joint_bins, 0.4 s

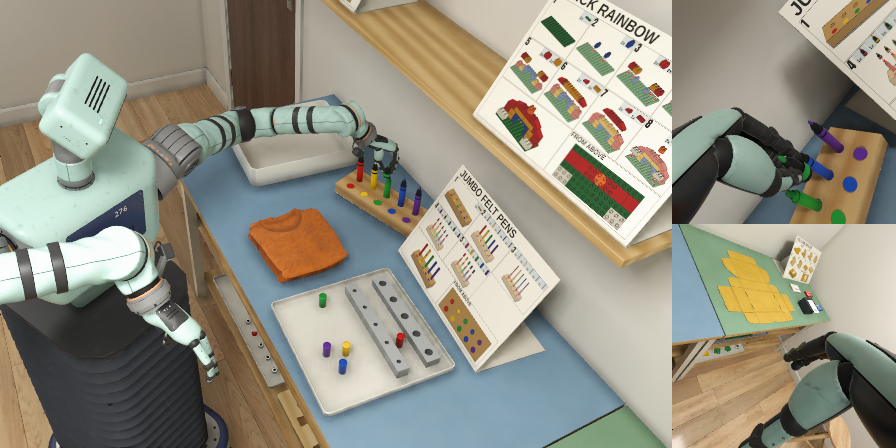R joints 139 71 -104 115 -110 81 -131, 478 -144 1187, 0 0 -100, 100 0 0, 81, tips 13 -10 103, 18 89 104, 3 90 105. L joints -20 66 44 95 71 -83 60, 325 712 970, 9 6 -99, -60 -79 -10, 5, tips 12 -33 104, 20 -52 107, 4 -48 106. Torso joints 245. Base. Camera 1005 -553 2064, -41 62 -67, 81 58 5

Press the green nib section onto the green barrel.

128 128 128 128 128 128 128 255 128 128 128 128 128 128 128 128 128 135 125 130 86 122 154 92 0 128 128 128 128 128 128 128 128 128 128 128 128 128
